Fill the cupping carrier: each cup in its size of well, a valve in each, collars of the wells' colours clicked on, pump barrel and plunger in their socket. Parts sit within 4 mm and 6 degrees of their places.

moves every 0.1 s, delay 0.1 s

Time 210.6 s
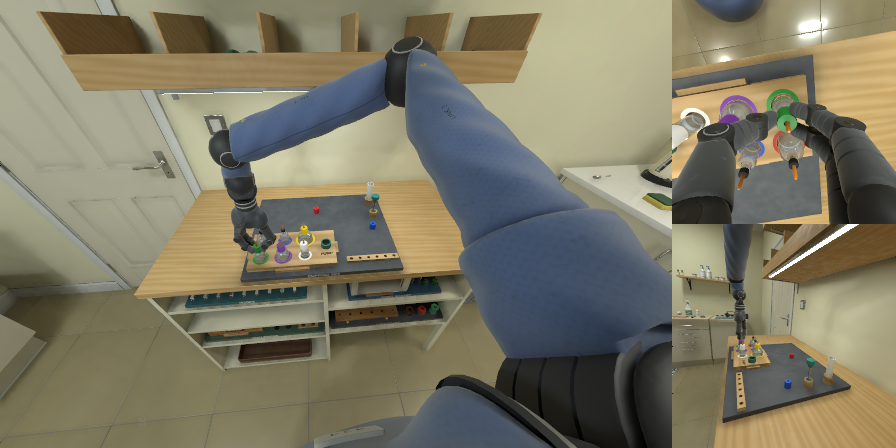C541 R432643382495600501401495513013t500482675i515515677m485519677e537518387 E480541

R500501498
hold
R499499499
hold
hold
R500499498
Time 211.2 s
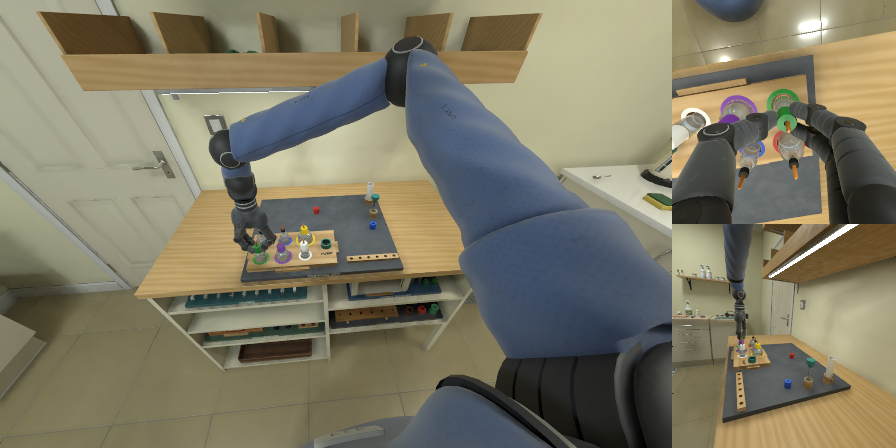C541 R432643382495600501401495513013t500482675i515515677m485519677e537518387 E480541

hold
R499499499
hold
hold
hold
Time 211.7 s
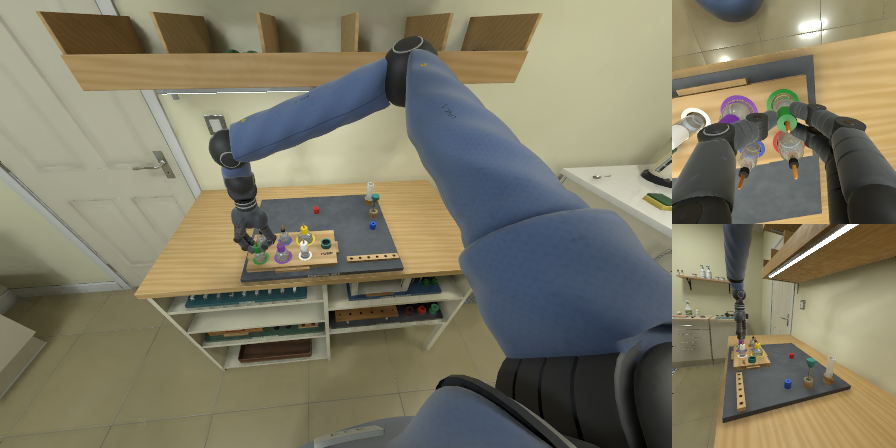C541 R432643382495600501401495513013t500482675i515515677m485519677e537518387 E480541

R500500498t500516493i500488495m500487495
R500501498500499500500t500503499i500498499m500498499
Rt500499500i500501500m500501500
R499501498500499500500t500498500i500502500m500502500
Rt500497500i500503500m500503500
R500498498500499500500t500494500i500508500m500506500
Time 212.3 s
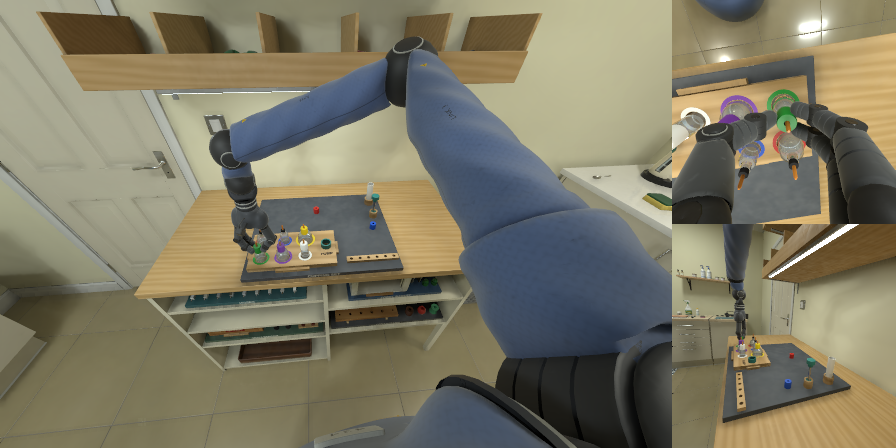C541 R432644382495600501401495511018t500479675i515518677m485521677e537518387 E480541

R500489499t500490501i500513501m500509501
R501479502t500492501i500510501m500507501
R506470510t500496501i500505501m500503501
R513468520i500501500e516482496
R520478530501500499500e520486497
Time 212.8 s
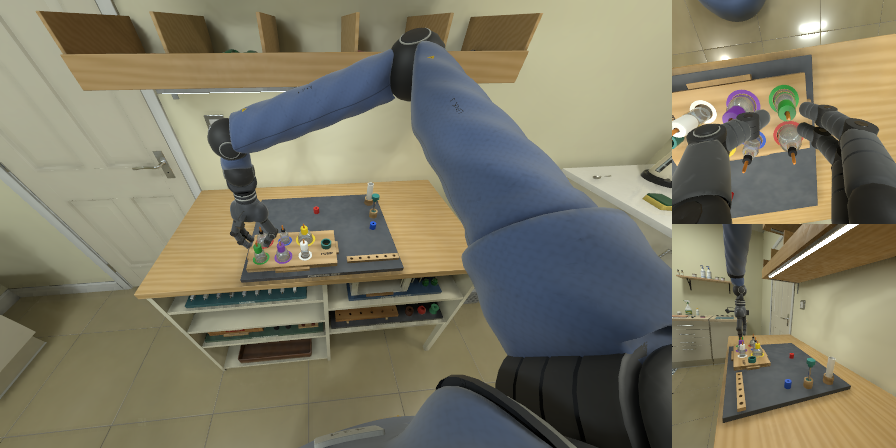C541 R434634386494600501401494511038t500470676i515530678m485529678e543511385 E480541

R524491538e521496500
R526502542501500499500e520504502
R526507542502500499500e518508503
R525511541e517509503
R525512540503501500500e515510503
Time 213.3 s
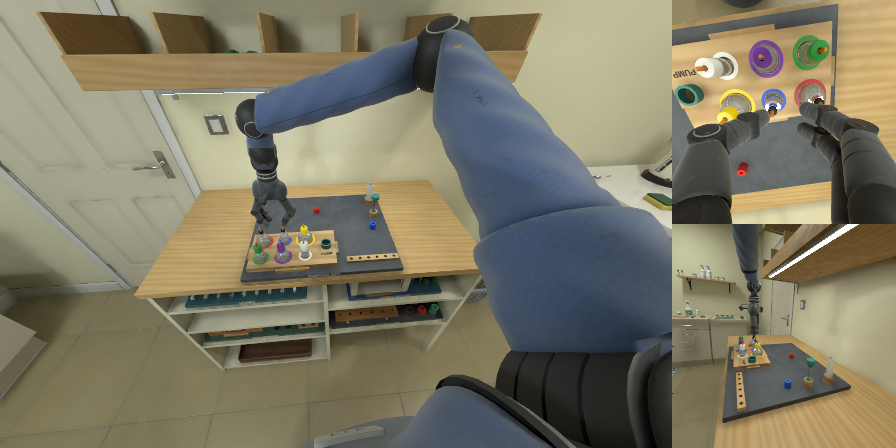C541 R448633407496600502401495510037t500470677i515529678m485529678e553512386 E480541

R526512540e514511503
R526512540502500499500e511511503
R525513540502500499500e509512503
R525513540e508512503
R525512541503500500500e508512503
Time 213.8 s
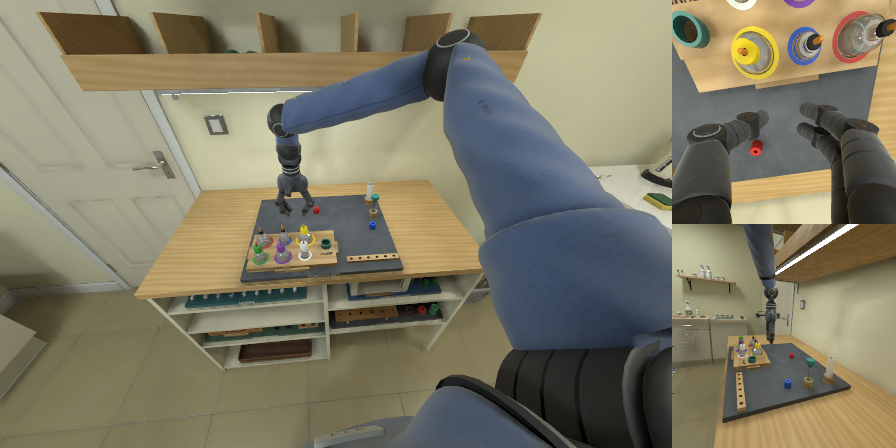C541 R462641431496600505401496511037t500470677i515529678m485529678e560517387 E480541

R525512540e506512503
R524513538501501499500
R521512534499501499500
R515511525496500499500
R509508515495500499500
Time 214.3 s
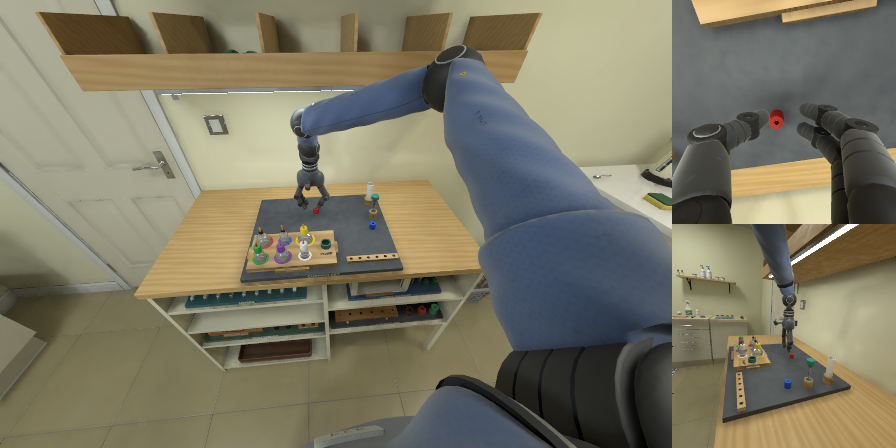C541 R475648452497600504401497512037t500470677i515529678m485529678e560523389 E480541

R503504506497500500500
hold
hold
hold
hold
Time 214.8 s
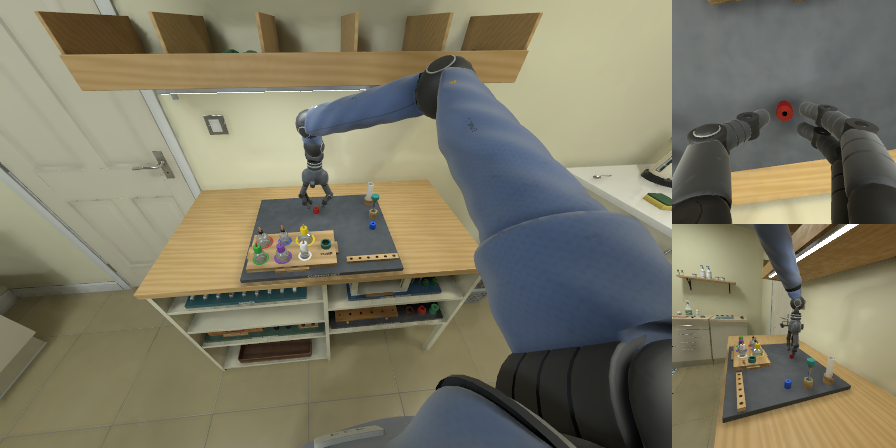C541 R477650455497600500401497511037t500470677i515529678m485529678e558525389 E480541

hold
R500509499t500505500i500495500m500494500
R501518500501500499500
R501517499t500505500i500495500m500494500
R499510499t500505500i500495500m500494500e493509502
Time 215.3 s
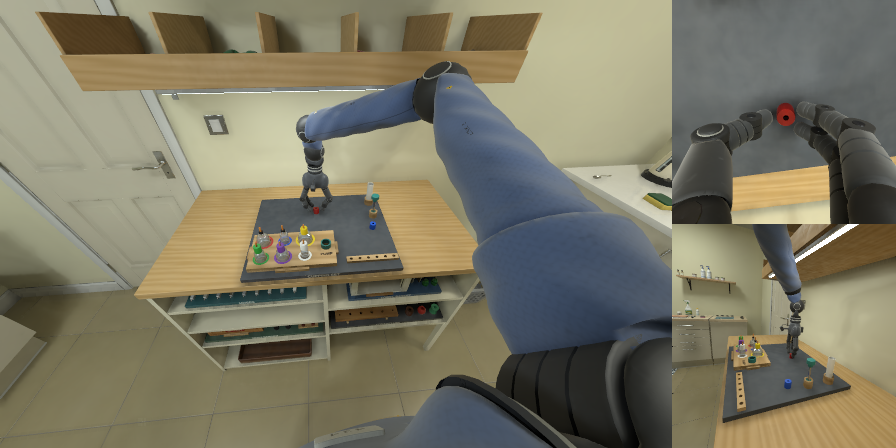C541 R477657455498600500401498511027t500474677i515525678m485524678e557529390 E480541

R499504498t500505500i500495500m500494500e494504501
Rt500505500i500495500m500494500
R500497499t500505500i500495500m500494500
Rt500501499i500499499m500498499
R499498499t500511495i500492497m500491496
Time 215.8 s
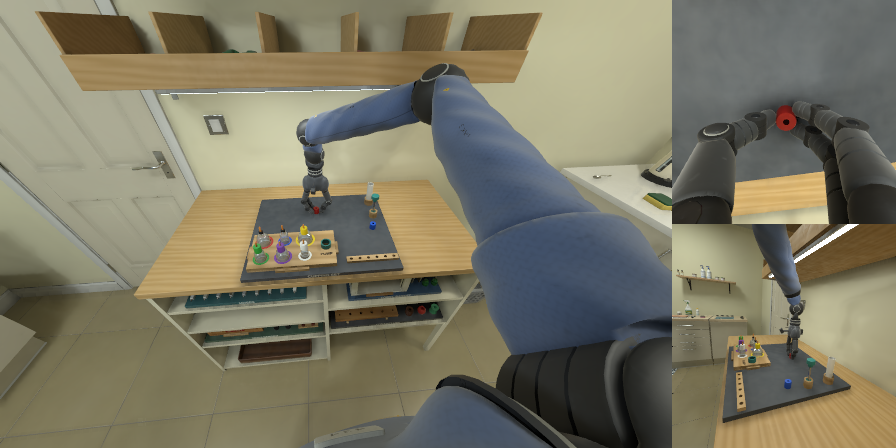C541 R477658456498600501401498511018t500479677i515520678m485518679e557529390 E480541

R498497498t500522490i500484494m500483493
R496490494t500528486i500479491m500478490
R492482489t500526487i500479491
R483477480i500478491
R474476471
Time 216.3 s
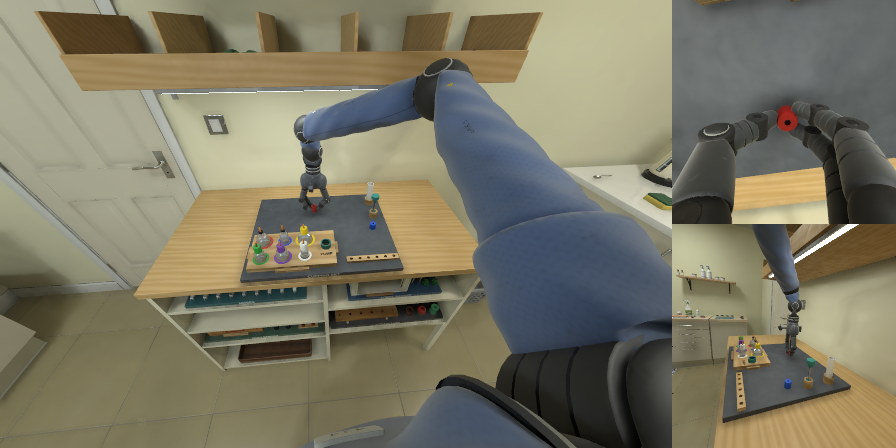C541 R472650449498600501401498511013t500482675i515519677m485516678e557525389 E480541

R469475466e489487497
R468475463e488487497
R468477463499501501500e488488497
R467476464e487489497
R468476463
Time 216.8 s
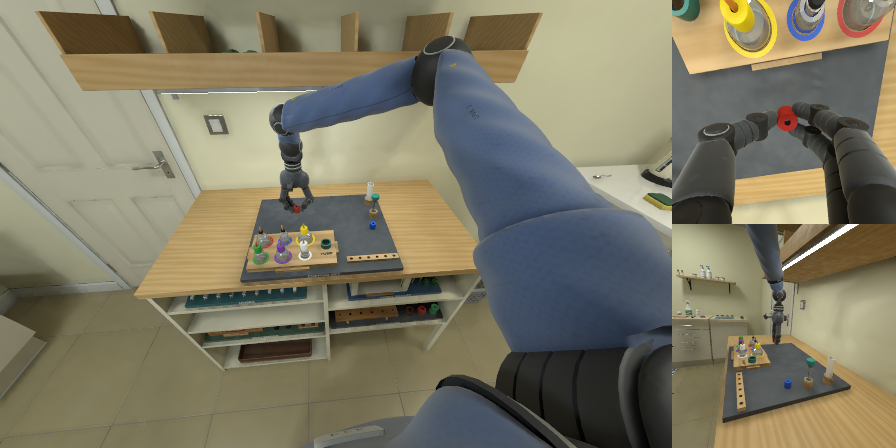C541 R456639432497600501401497512013t500482675i515519677m485516678e552516387 E480541

R467476463
R468476463
R467476463500499501500e481489496
R467478463e480489495
R469483464e478493496
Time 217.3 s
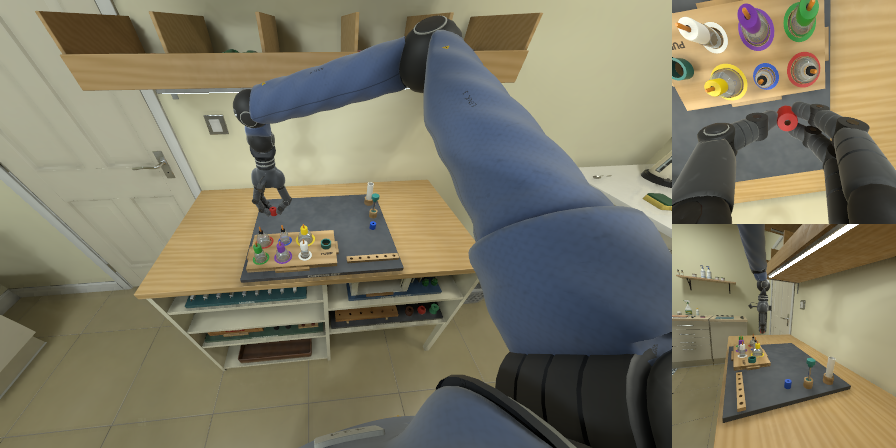C541 R438626412496600501401496512013t500482675i515519677m485516678e543509384 E480541

R474503470e480506500
R481522479e483517504
R491528489e489519505
R497521496
R500510498
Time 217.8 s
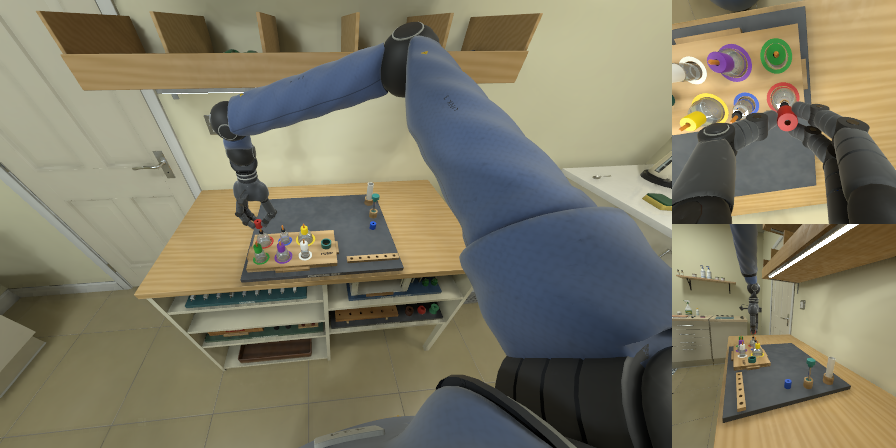C541 R430635402496600501401496512013t500482675i515519677m485516678e535514385 E480541

hold
hold
R499499499
hold
hold
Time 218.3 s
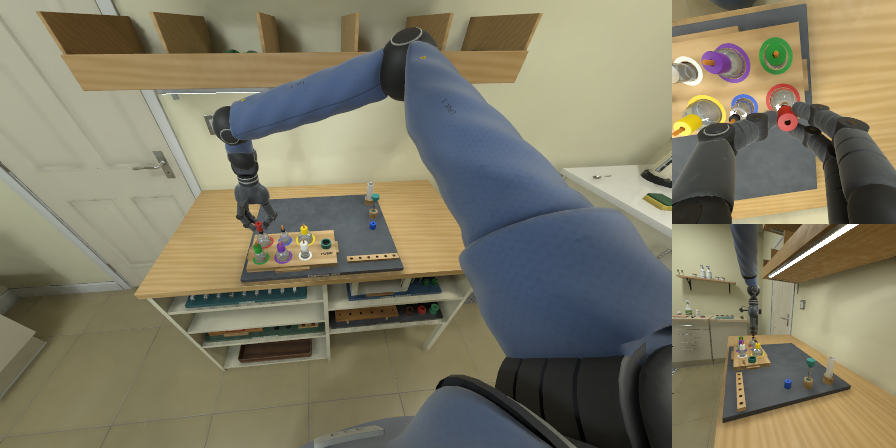C541 R430636403496600501401496512013t500482675i515519677m485516678e535515386 E480541

R500500498500500501500
R500502498500500502500
R501503499
R501504499501500501500
R500504499501500501500
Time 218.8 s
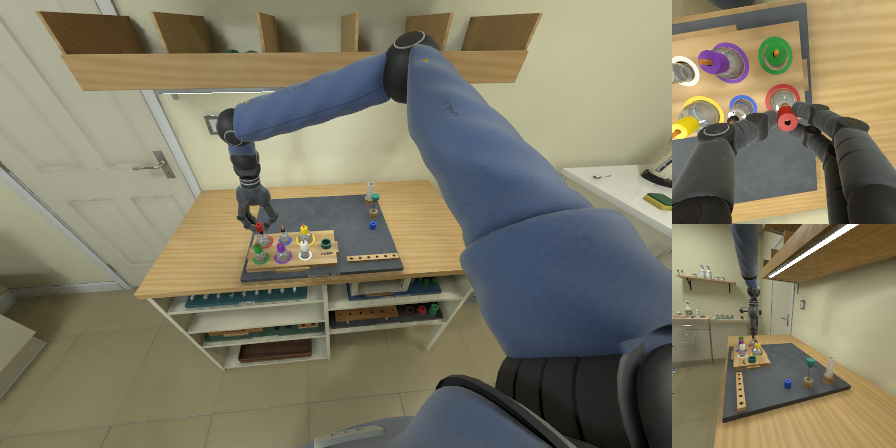C541 R431638402494600501401494512013t500482675i515519677m485516678e537516386 E480541

R499504499500500501500
R499504499
R500504498
R500504498
R500504499
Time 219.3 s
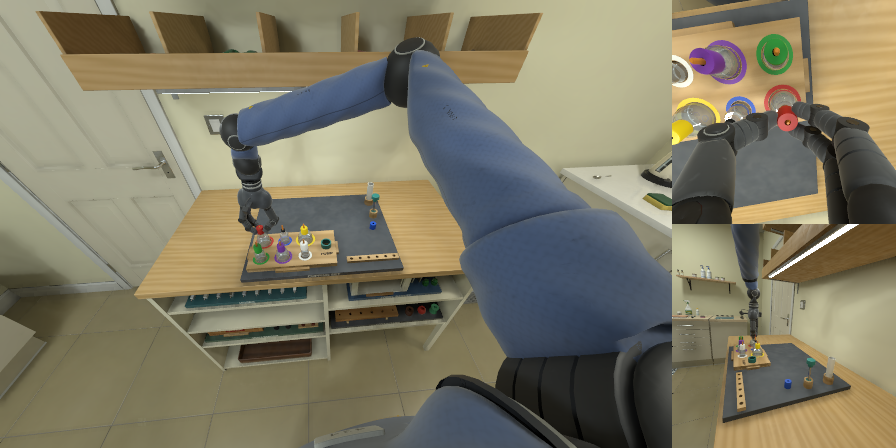C541 R431641402493600501401493512013t500482675i515519677m485516677e538519387 E480541

R499504499
R499504499
R500504498
R500504498
R500504499
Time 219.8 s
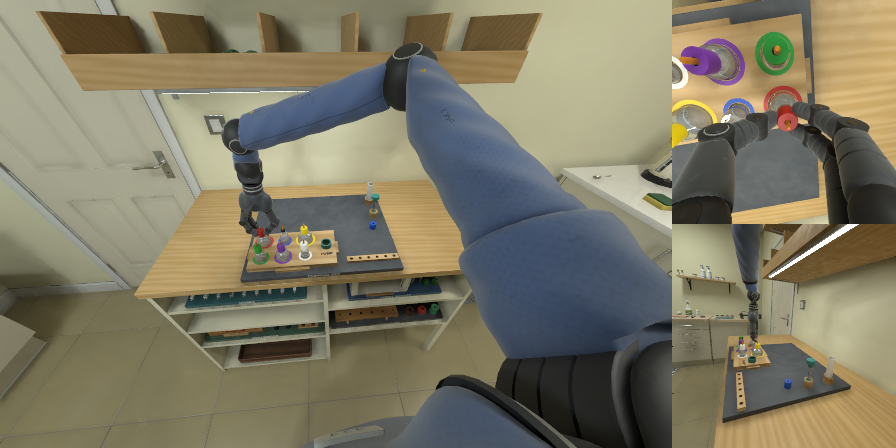C541 R431644402493600501401493512013t500482675i515519677m485516677e538521387 E480541

R499504499
R499505499t500524489i500477490
R500507499
R500510499
R499511499t500525488i500479492
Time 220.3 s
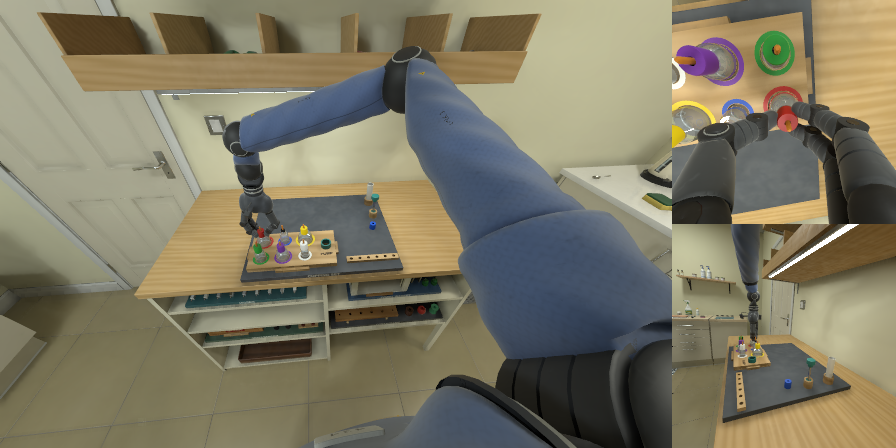C541 R430645403492600501401492511013t500482675i515519677m485516677e537522388 E480541

R499511499
R500511499
hold
hold
R499499499500500500500
hold
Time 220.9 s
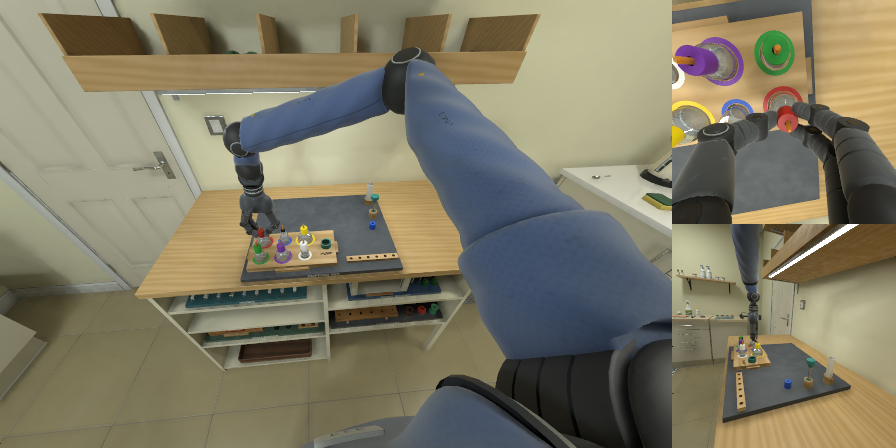C541 R430644403492600501401492511013t500482675i515519677m485516677e538522388 E480541

R499501499
hold
R500498498
hold
hold
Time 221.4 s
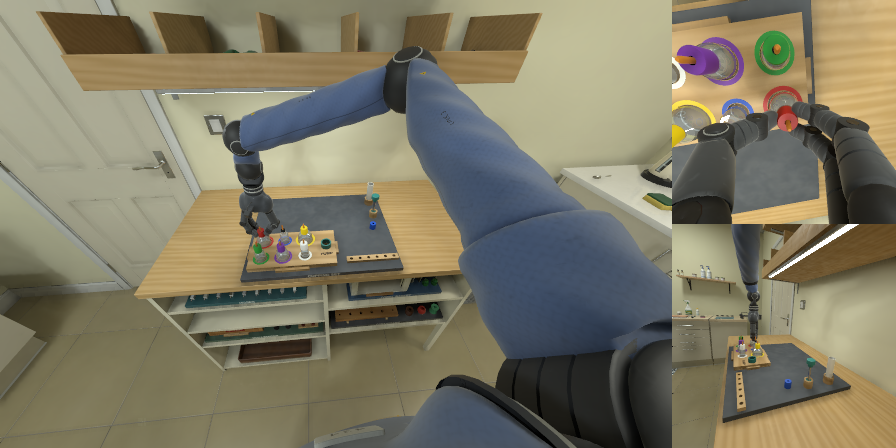C541 R431644403492600501401492511013t500482675i515519677m485516677e538522388 E480541

hold
hold
R499505498t500513495i500489496m500489496
R500511498t500499500i500499500m500499500
R500511498t500499500i500501500m500501500
R500511499500499499500t500497500i500503500m500502500
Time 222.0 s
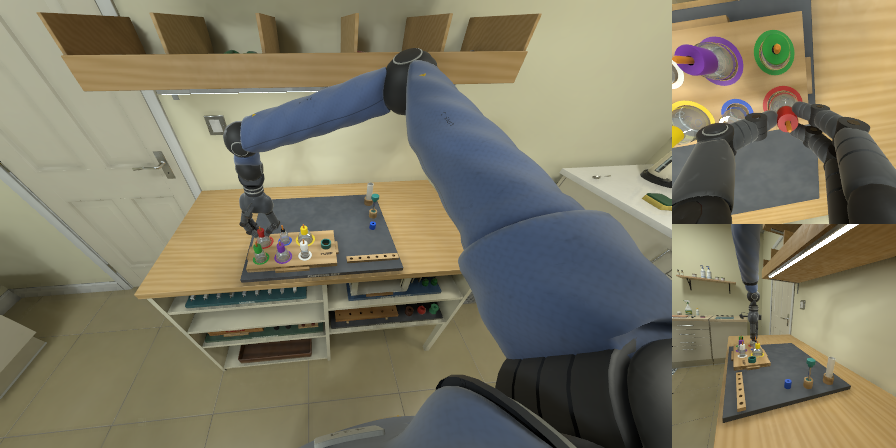C541 R430646403492600501401492511017t500480675i515520678m485518677e538523389 E480541

R500507499t500497500i500504500m500503500
R500502498t500493500i500507500m500509500
R501492498t500489501i500508500m500511500
R503480499t500488502i500505500m500508500
R511467501500499500500t500495501m500503500e512481496
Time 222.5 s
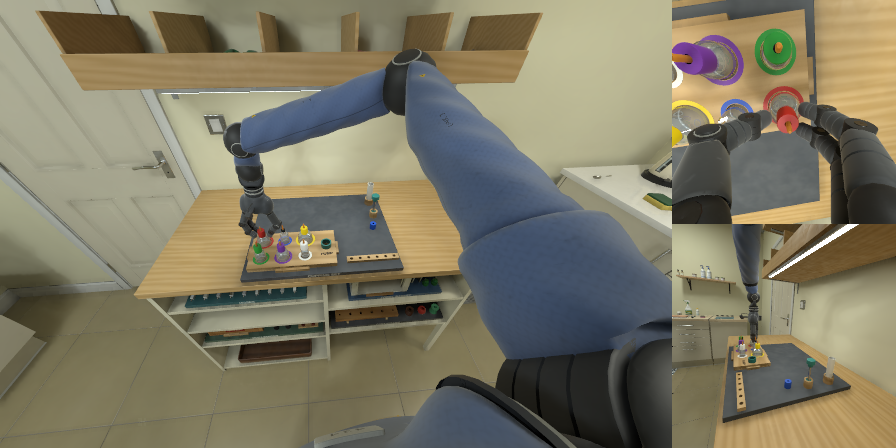C541 R432641403493600501401493510040t500468676i515530678m485530678e539521387 E480541

R521461503t500500501e521476495
R534469507
R545482509499501499500
R550495511e541498499
R550503512499500498500e540500498
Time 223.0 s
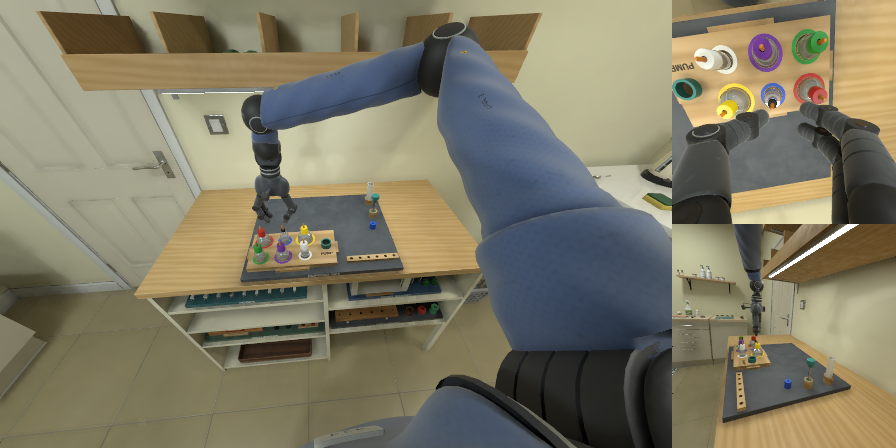C541 R451630408493600501401493511039t500469677i515530678m485530678e559513386 E480541

R550508511500500498500e540505498
R550509510e541507497
R551509510e540508496
R550508511500501499500e538509495
R550509511e538508493
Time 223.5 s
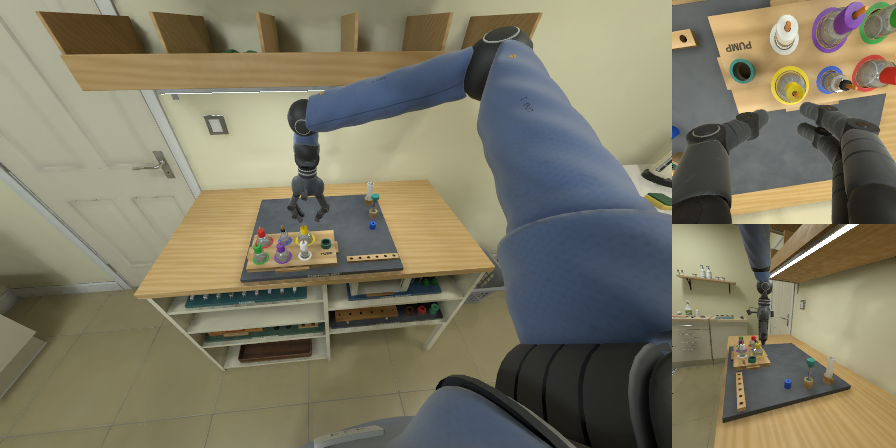C541 R480636414494600501401494511039t500469677i515530678m485530678e582515384 E480541

R550510510500500498500e538507492
R551509510e536510492
R550509511e537509490
R550509511500501499500e535509489
R551509511e532509489
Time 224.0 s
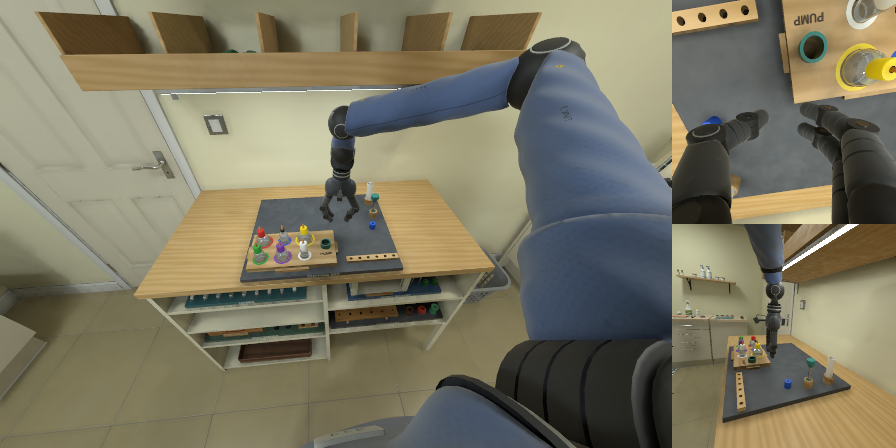C541 R511642422496600500401496512039t500469677i515530678m485530678e604519378 E480541

R550509511500500498500e533509488
R550510510500500498500e528510489
R547512510e527511489
R542513509e524512490
R529513505e515511494
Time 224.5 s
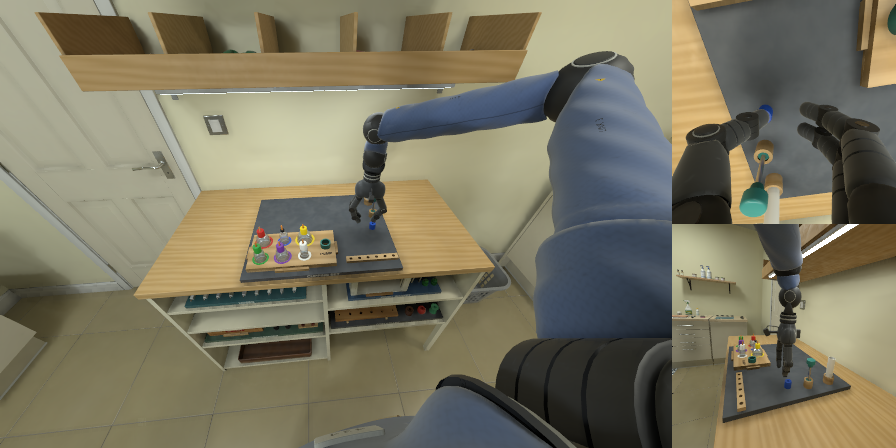C541 R536650428497600500401497512039t500469677i515530678m485530678e620524371 E480541

R517512502e507510498
R506507501e502505500
R501501500
hold
hold
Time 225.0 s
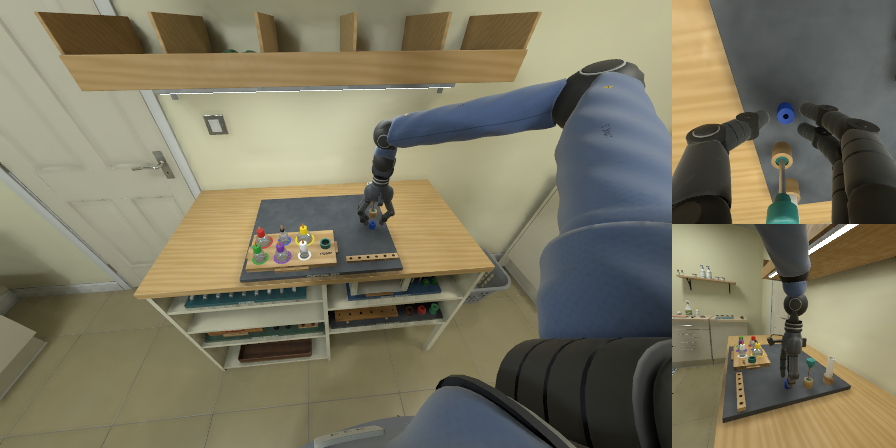C541 R539652429498600500401498512039t500469677i515530678m485530678e623525370 E480541

hold
hold
R499498498
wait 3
R499505500t500505500i500496500m500496500
R499511501
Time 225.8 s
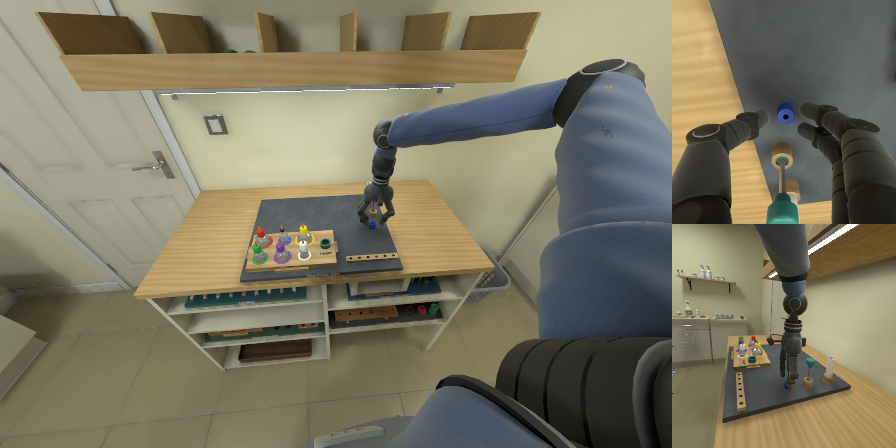C541 R539653429498600500401498512037t500470677i515529678m485529678e622526371 E480541

R499511500t500505500i500496500m500496500
R499507499t500505500i500496500m500496500
Rt500505500i500496500m500496500
Rt500505500i500496500m500496500
Rt500505500i500496500m500496500
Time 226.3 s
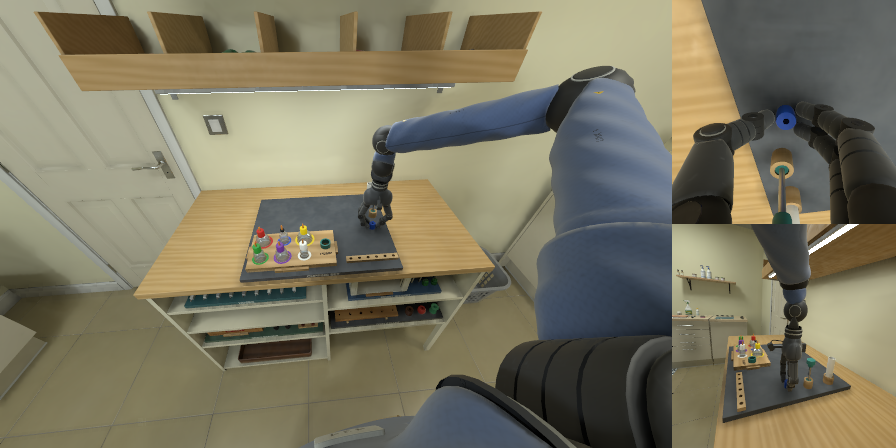C541 R539657429498600500401498512023t500478677i515523678m485523678e622528371 E480541

Rt500505500i500496500m500496500
Rt500505500i500496500m500496500
R499497498t500505498i500497499m500498499
R495491497t500515493i500489496m500490496
R488484496t500524487i500481492m500482492
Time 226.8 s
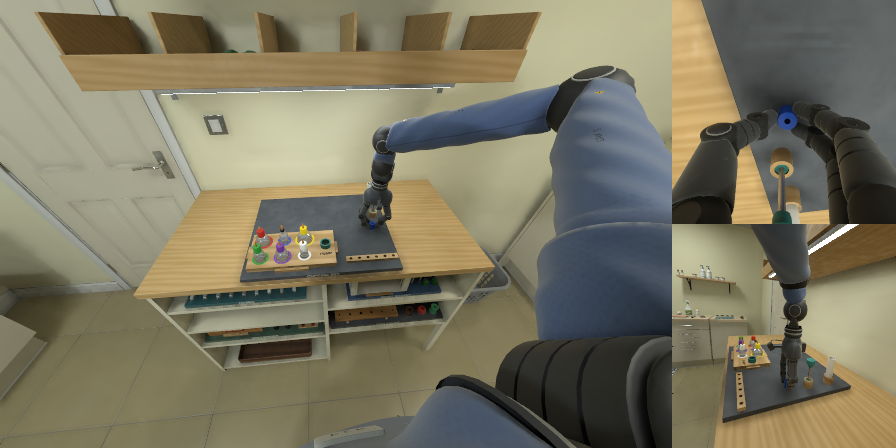C541 R539657429498600500401498512016t500482677i515520678m485520678e621527371 E480541

R475480493t500526486i500478491m500479491
R463479489500501500500t500525487m500479492e480490509
R455480487e473490512
R453481487e471490512
R453481486500499501500e471491511
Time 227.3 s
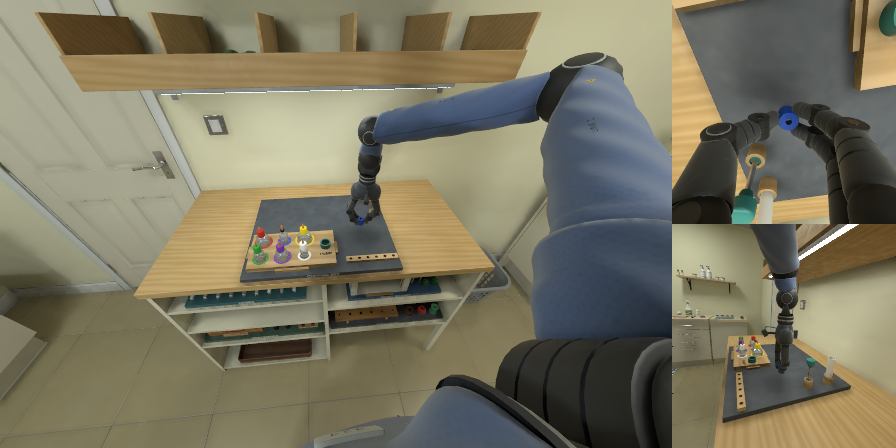C541 R521647424498600501401498513013t500484675i515520678m485520677e610521376 E480541

R453480486e469491511
R453480486e467491511
R452481487e467492510
R453481487e467493509
R453481486e466492508
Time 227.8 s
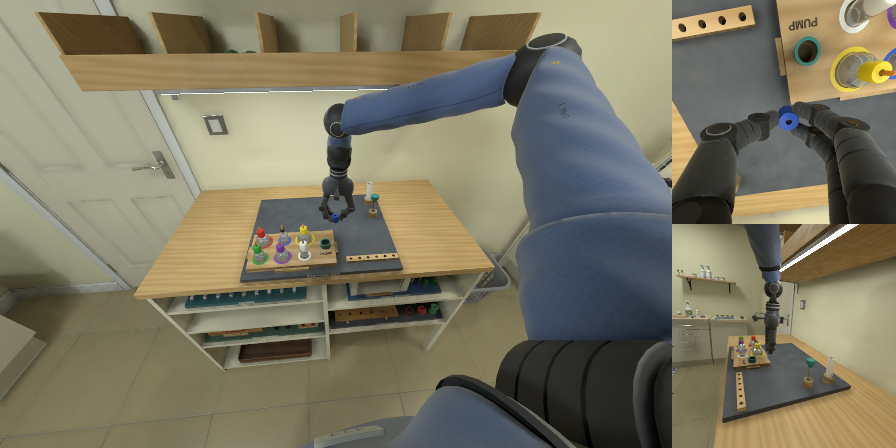C541 R493636417497600501401497512013t500484675i515520678m485520677e591515381 E480541

R453480486500500501500e465492507
R452481486e464492506
R453481487e463492505
R453481487e463493504
R452483486500500501500e463495504
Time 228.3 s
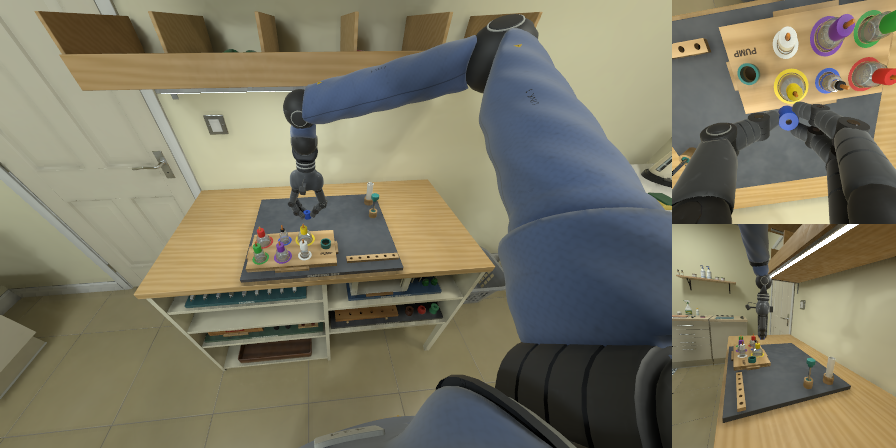C541 R469627410496600501401496512013t500484675i515520678m485520677e571509384 E480541

R454489486e463499504
R464508489e469508505
R476526493e478518507
R489528497e489520507
R498521498e498515505
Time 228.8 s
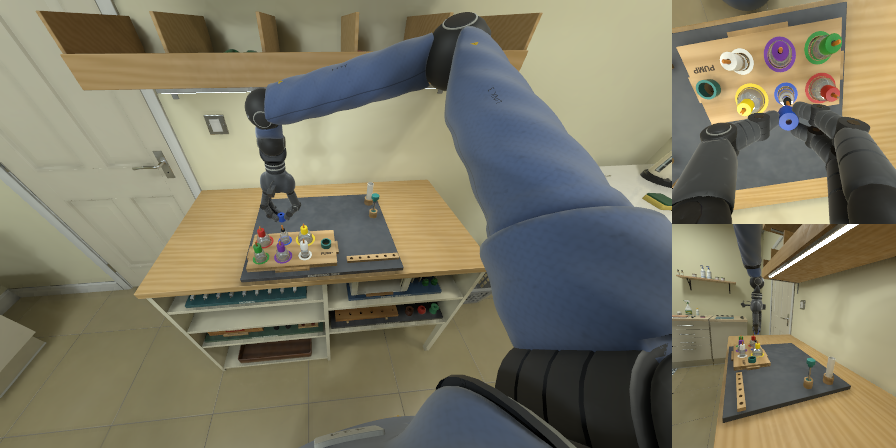C541 R451631405496600500401496512013t500484675i515520678m485520677e555513386 E480541

R501510498
Rt500524488i500478490m500479491
hold
hold
hold
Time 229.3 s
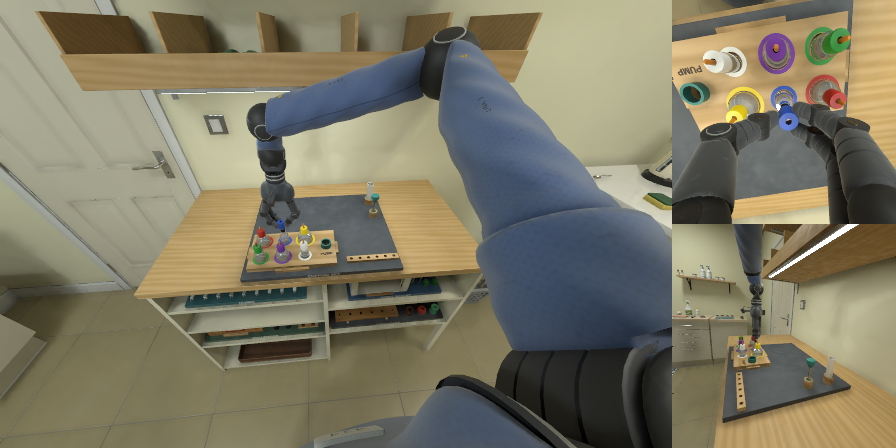C541 R450635405496600501401495512013t500484675i515519677m485519677e555514387 E480541

R500501499500500501500
R501503498500500502500
R501503497499500502500
R501503497499500502500
R500504498
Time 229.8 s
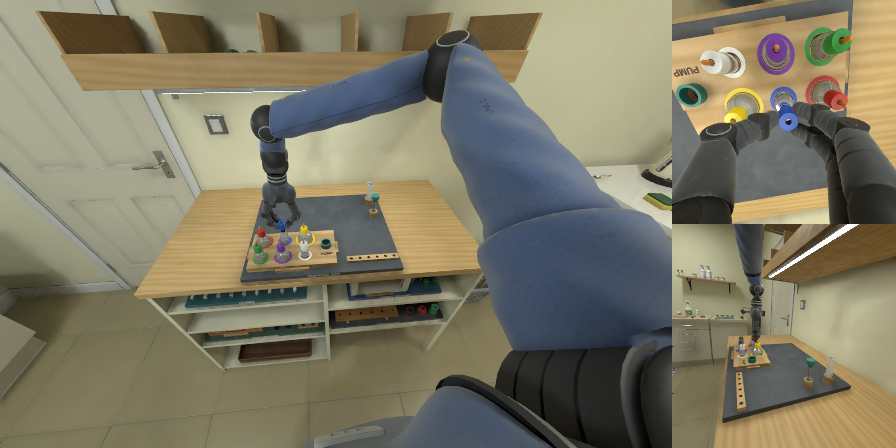C541 R451637405493600500401493512013t500484675i515519677m485519677e558517387 E480541

R499504499
R499504499
R499504499
R500504498
R500504498
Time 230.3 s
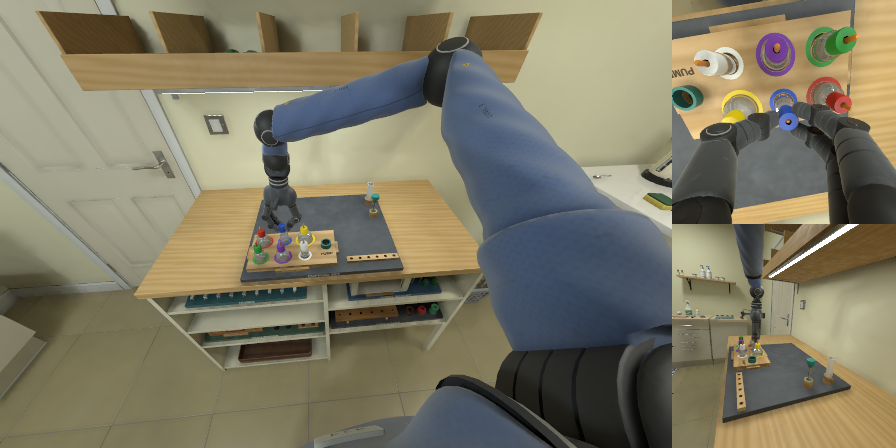C541 R451640405492600499401492512013t500484675i515519677m485519677e558519388 E480541

R499504499
R499504499
R499504499
R499504498
R500504498
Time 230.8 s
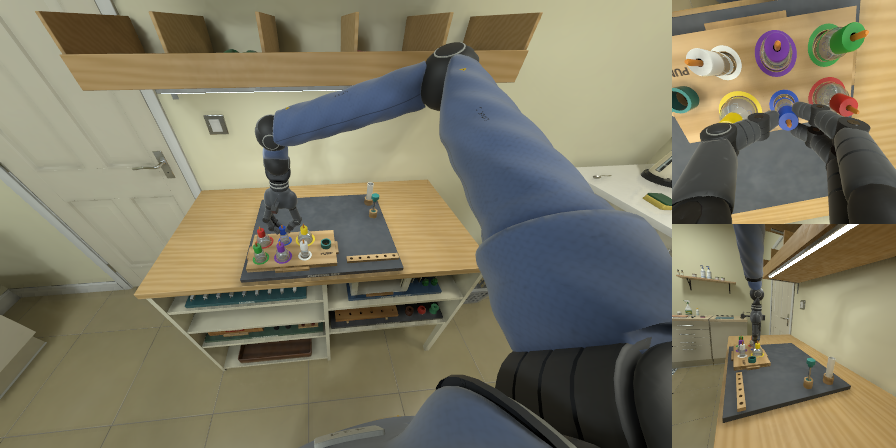C541 R451643405492600499401492512013t500484675i515519677m485519677e558521388 E480541

R500504498
R500506499
R500508499
R499509499
R499511499t500525487i500479492m500480492e497504501
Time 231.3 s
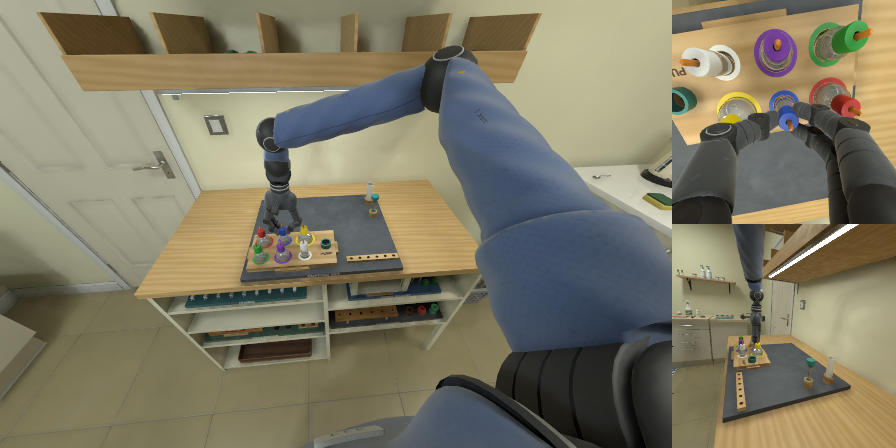C541 R451644405492600500401492512013t500484675i515519677m485519677e558522389 E480541

R500511499e497505501
hold
hold
hold
R499499499500500500500
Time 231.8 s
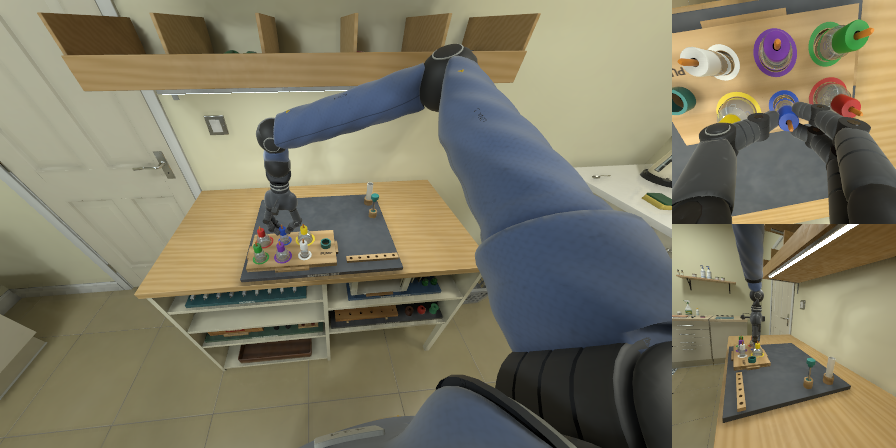C541 R450644406492600500401492512013t500484674i515519677m485519676e557521389 E480541

hold
hold
hold
hold
R500498498
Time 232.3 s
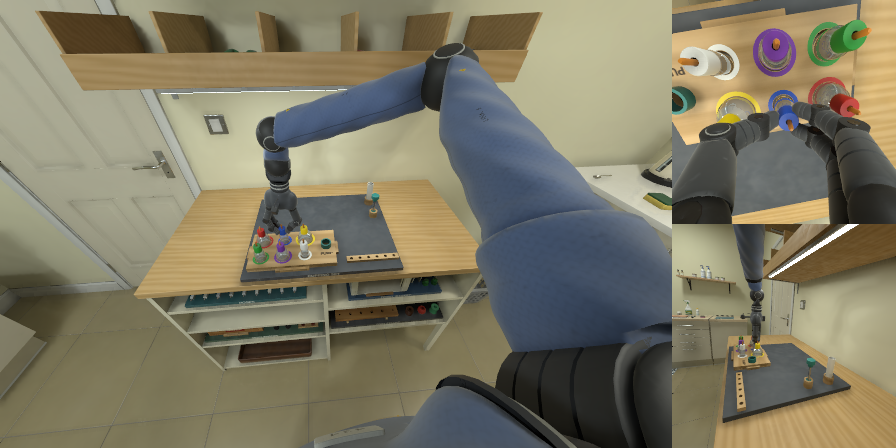C541 R450643405492600500401492512013t500484675i515520677m485519677e558520388 E480541

hold
hold
hold
R500505499t500520491i500483494m500483494
R500511498t500508497i500493498m500494498
R500511499500499499500t500499500i500501500m500501500
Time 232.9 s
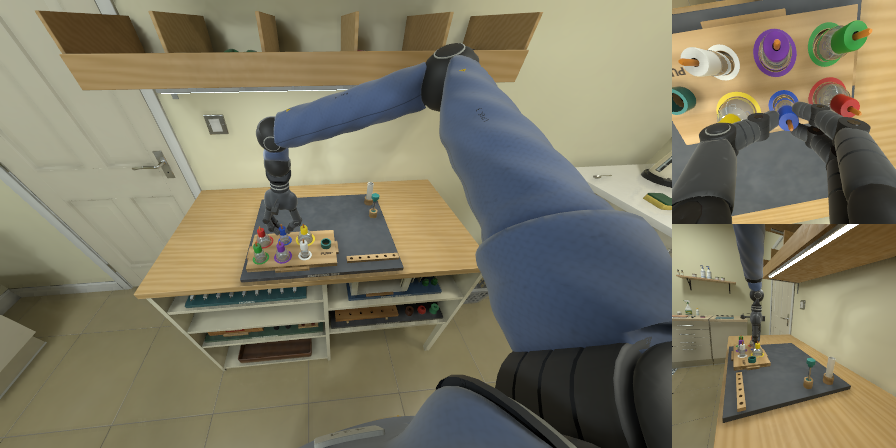C541 R451643405491600500401492512013t500484675i515520677m485519677e558521389 E480541

Rt500498500i500502500m500502500
Rt500497500i500503500m500503500
R500500499t500496500i500503500m500503500
R501487498501499500500t500485501i500512500m500511501
R503477499t500481502i500515501m500513501
